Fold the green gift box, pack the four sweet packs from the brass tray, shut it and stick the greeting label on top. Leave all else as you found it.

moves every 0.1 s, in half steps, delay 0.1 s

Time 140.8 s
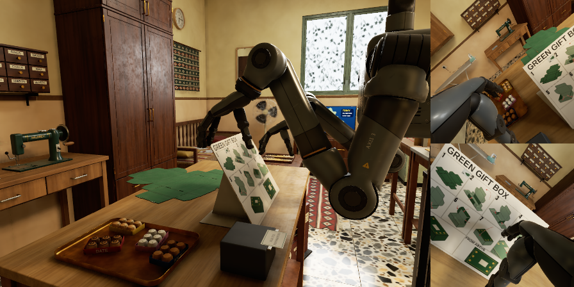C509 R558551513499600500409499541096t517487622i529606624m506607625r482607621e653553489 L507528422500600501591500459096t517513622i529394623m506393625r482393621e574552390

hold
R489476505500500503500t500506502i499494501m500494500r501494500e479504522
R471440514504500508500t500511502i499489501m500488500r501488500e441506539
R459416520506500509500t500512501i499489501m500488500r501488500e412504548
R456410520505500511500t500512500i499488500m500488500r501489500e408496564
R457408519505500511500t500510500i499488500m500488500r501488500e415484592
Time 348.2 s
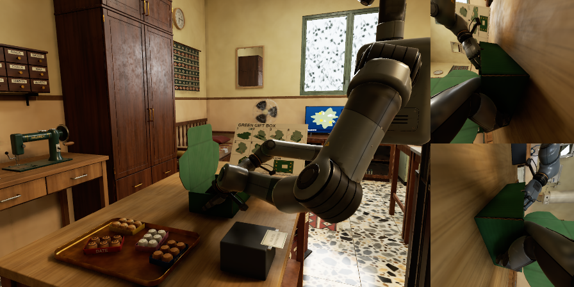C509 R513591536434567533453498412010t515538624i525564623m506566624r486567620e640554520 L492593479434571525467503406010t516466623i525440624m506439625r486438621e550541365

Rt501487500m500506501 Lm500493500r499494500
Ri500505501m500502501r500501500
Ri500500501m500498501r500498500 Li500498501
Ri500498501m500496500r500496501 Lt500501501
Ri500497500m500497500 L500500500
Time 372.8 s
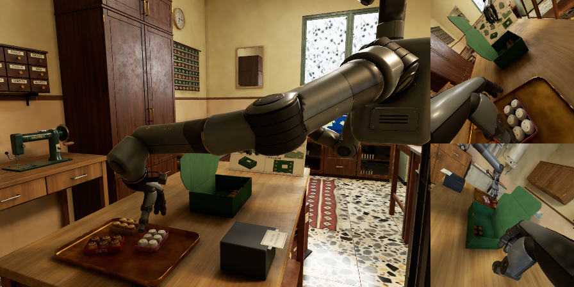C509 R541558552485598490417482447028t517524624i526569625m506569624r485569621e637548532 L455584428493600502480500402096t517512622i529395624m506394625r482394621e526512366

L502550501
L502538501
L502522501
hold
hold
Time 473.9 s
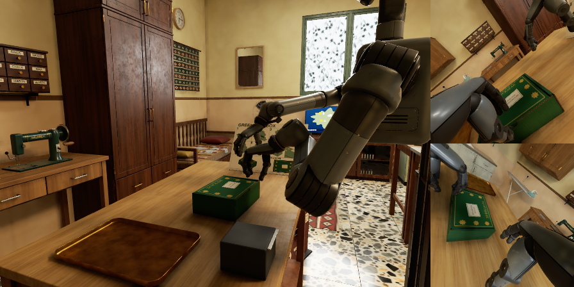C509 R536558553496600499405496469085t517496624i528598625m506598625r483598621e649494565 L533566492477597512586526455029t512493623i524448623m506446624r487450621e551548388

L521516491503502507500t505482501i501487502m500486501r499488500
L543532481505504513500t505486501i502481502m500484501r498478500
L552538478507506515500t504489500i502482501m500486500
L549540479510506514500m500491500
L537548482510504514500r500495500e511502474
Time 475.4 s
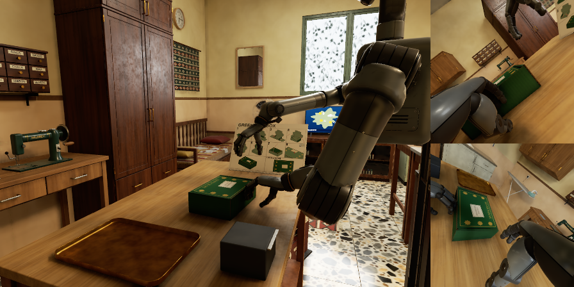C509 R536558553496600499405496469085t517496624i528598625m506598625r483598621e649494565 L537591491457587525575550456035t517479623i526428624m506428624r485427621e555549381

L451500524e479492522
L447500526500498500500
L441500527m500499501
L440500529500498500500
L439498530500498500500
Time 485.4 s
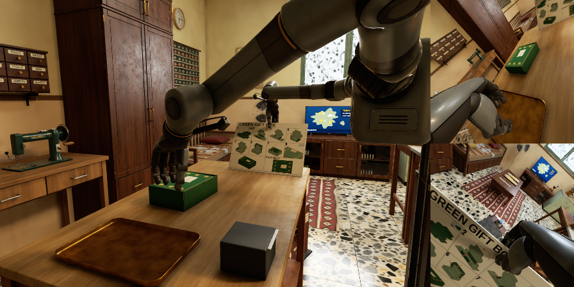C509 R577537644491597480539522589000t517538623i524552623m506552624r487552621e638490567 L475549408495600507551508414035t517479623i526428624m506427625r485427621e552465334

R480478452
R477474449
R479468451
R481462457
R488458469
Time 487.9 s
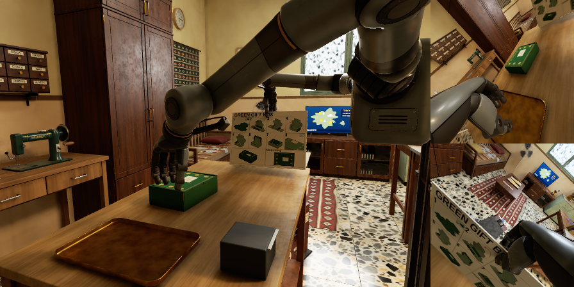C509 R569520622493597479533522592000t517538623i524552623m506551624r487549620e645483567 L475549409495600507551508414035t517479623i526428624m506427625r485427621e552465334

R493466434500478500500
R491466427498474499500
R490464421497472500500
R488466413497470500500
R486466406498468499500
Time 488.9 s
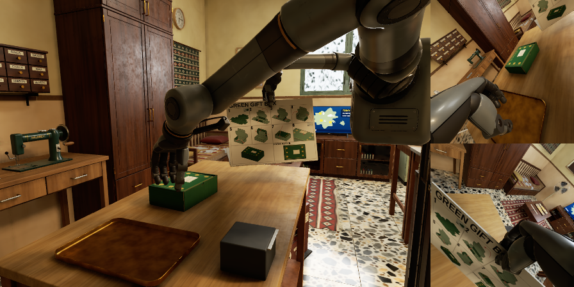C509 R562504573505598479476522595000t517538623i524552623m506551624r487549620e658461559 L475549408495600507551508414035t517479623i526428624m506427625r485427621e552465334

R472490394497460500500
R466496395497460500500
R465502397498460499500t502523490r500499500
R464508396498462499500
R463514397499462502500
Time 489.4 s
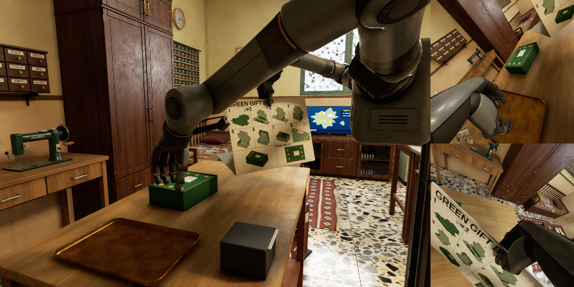C509 R555503548513597482446522581000t517538623i524552623m506551624r487549620e649473565 L475549409495600507551508414035t517479623i526428624m506427625r485427621e552465334

R463520400499462502500
R464524406498464499500
R463528410497466500500
R464530416497466500500
R465530421499468502500
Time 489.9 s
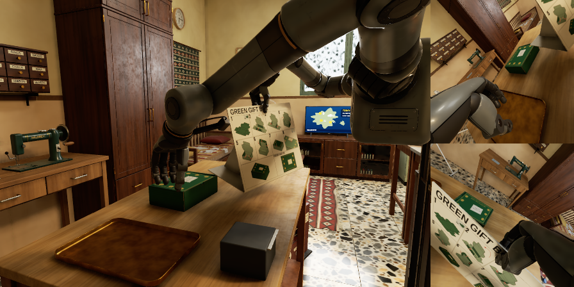C509 R545510522518597486422522558000t517538623i524552623m506551624r487549621e627486567 L475549408495600507551508414035t517479623i526428624m506427625r485427621e552465334

R467530425499472502500
R470530432500474500500
R473528441498476499500
R474526450497480500500
R480522459499484502500
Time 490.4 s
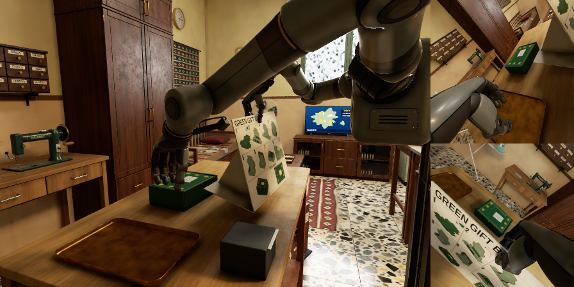C509 R537519504521597492410523537000t517538623i524552623m506551624r487550621e610494563 L475549408495600507551508414035t517479623i526428624m506427625r485427621e552465334

R484516467499488502500
R490510476499490502500
R493506485500494500500
Re496494499
hold
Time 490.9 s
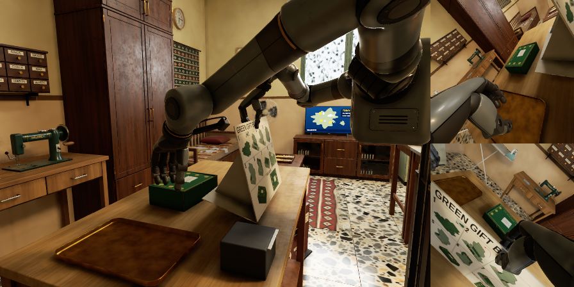C509 R533523497522597493407523528000t517538623i524552623m506551624r487550621e604497560 L475549408495600507551508414035t517479623i526428624m506427625r485427621e552465334

hold
hold
hold
hold
hold
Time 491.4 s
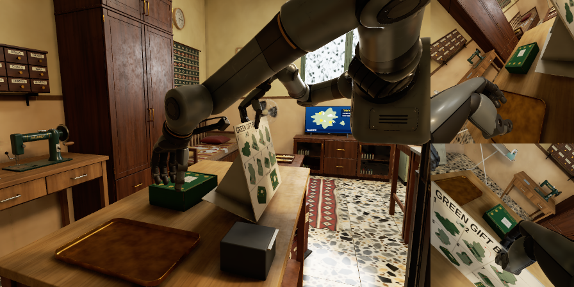C509 R533523497521597493407522528000t517538623i524552623m506551624r487550621e604496561 L475549408495600507551508414035t517479623i526428624m506427625r485427621e552465334

hold
R499516502
R496532502500498500500
R496536502
R496528502
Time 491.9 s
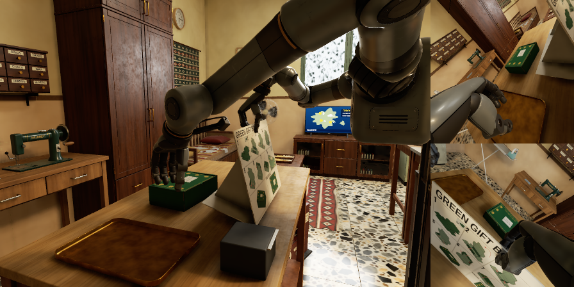C509 R533527497522597494407523528000t517538623i524552623m506551624r487550621e605497561 L475549408495600507551508414035t517479623i526428624m506427625r485427621e552465334

R493522503
R487516505
R473514510
R461514517
R454516519 L500500500
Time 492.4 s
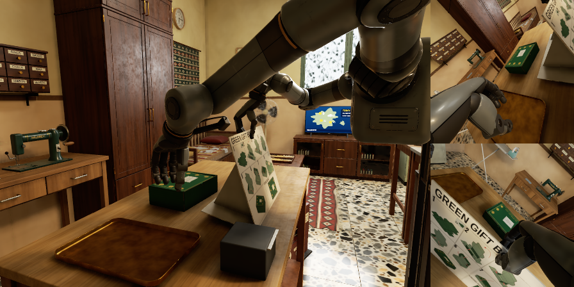C509 R528532499522597494407522528000t517538623i524552623m506551624r487550621e605500560 L475549408495600507551508414035t517479623i526428624m506427625r485427621e552465334

R454518519
R461516517
R469514512
R479510509
R485506507i499489496m500492496r500496498
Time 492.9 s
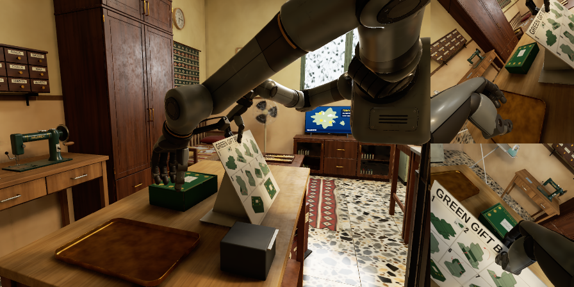C509 R517537503522597493407523527000t517538622i524553623m506551624r487551621e601501558 L475549408495600507551508414035t517479623i526428624m506427625r485427621e552465334

hold
R497500500
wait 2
Rt502517493i499492496m500494496r500497499 Lt500503500i500497500m500497500r500497500
Rt501506498i500497499m500498499r500499500 Lt500509500i501491501m500491500r499491500
Rt500499500i500501500m500501500r500501500 Lt500514500i501486501m500486500r499487500
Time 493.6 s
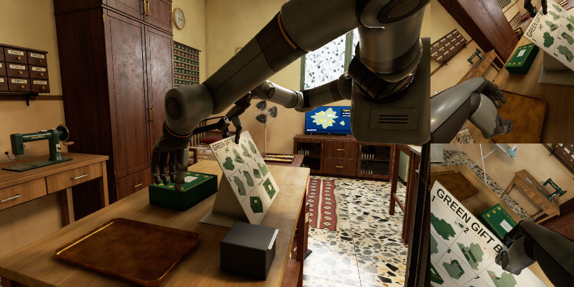C509 R516538504522597493407523527000t517538622i524553624m506551624r487551621e600502557 L475549408495600507551508414036t517479623i526427624m506427625r485427621e552465334

Rt500499500i500501500m500501500r500501500 Lt500517500i502483500m500483500r499485500
Rt500498500i500502500m500502500r500502499 Lt500515500i501486500m500486500r499486500
Rt500498500i500502500m500502500r500503500
Rt500494500i501506500m500507500r499507500
Rt500489501i501513500m500513500r499513500
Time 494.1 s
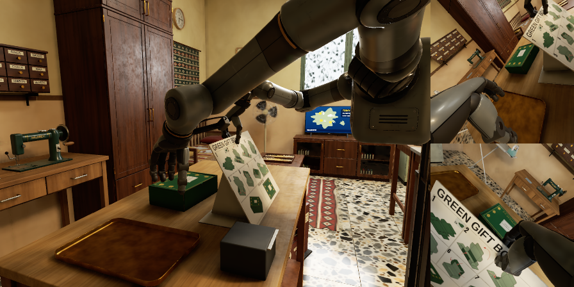C509 R516538504522597494407522528003t517535623i524556624m506554625r487553621e600502557 L475549408495600507551508414078t517500624i528406625m506406625r483406622e552465334

Rt500484501i502517500m500518500r498517500
Rt500482500i502518500m500519500r498518500
Rt500483500i502516500m500517500r498519500
Rt500490500m500511500r499512500
Rr499507500
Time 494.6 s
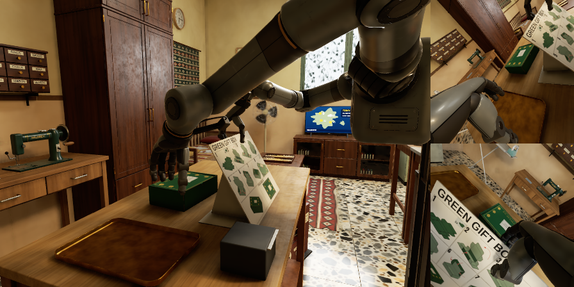C509 R516538504522597494407522528047t517515623i526578624m506578625r485577621e600502557 L475549408495600507551508414080t516502624i528405625m506405625r483405621e552465334

hold
hold
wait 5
R500496500
R496476502
R490452503
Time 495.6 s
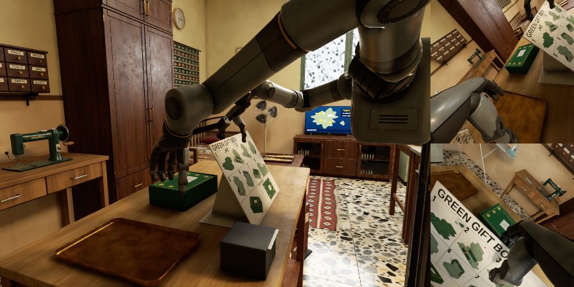C509 R516537504522597494407523528057t517510624i527583624m506583625r484584621e600502557 L475549408495600507551508414080t516502624i528405625m506405625r483405621e552465334

R488440504
R489440505
R500440517e500466507
R515444535
R537458555
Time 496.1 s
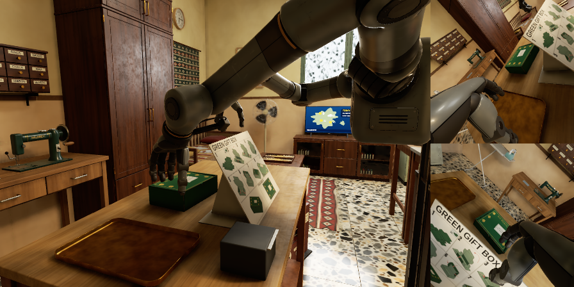C509 R514521507521597494407522528057t517510624i527583624m506583625r484584621e597495557 L474549408495600507551508414080t516502624i528405625m506405625r483405621e552465334

R553474570
R562480576
R562480576
R562482576
R560482577
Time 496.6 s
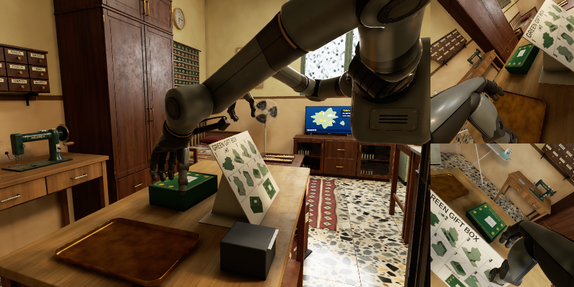C509 R529514526521598493406522528057t517510624i527583624m506583625r484584621e616490565 L475549408495600507551508414080t516502624i528405625m506405625r483405621e552465334

R560480574
R556482569
R536488543
R511496515
hold
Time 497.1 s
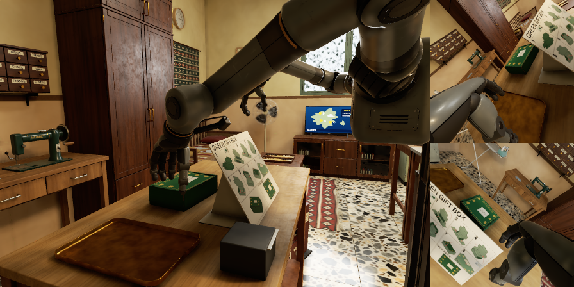C509 R542510542521598493406522528057t517510624i527583624m506583625r484584621e638482567 L475549409495600507551508414080t516502624i528405625m506405625r483405621e552465334

hold
hold
hold
L503498500
L503498500
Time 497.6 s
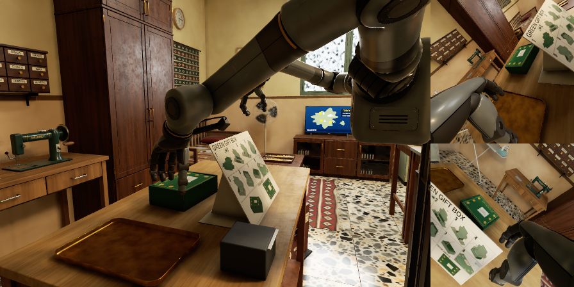C509 R541510542521598493406522528057t517510624i527583624m506583625r484584621e638482567 L475549408495600507551508414080t516502624i528405625m506405625r483405621e552465334

hold
hold
hold
hold
hold
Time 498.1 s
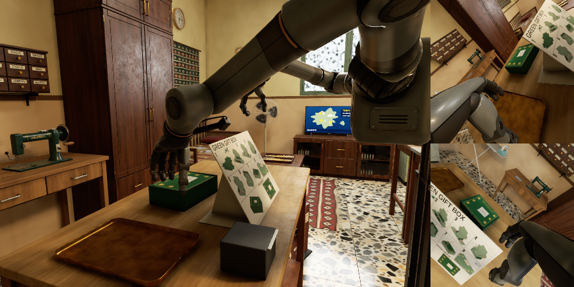C509 R541510542521598494406522528057t517510624i527583624m506583625r484584621e638482567 L475549408495600507551508414080t516502624i528405625m506405625r483405621e552465334

hold
hold
hold
hold
hold
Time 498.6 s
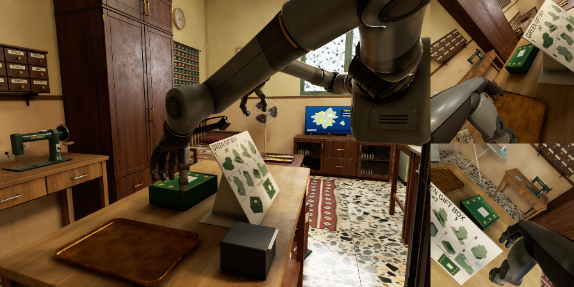C509 R541510542521598493406522528057t517510624i527583624m506583625r484584621e638482567 L475549408495600507551508414080t516502624i528405625m506405625r483405621e552465334

done
